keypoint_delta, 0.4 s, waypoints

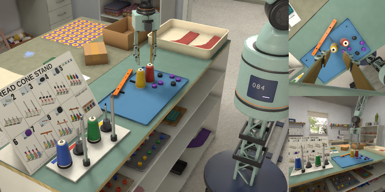R 8 766 1533, -1 100 -2, 97 2 23, 58. Base. Camera 931, 0 54 84, 100 -1 0

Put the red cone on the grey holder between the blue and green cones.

R525522554506501513500499498 B500500500
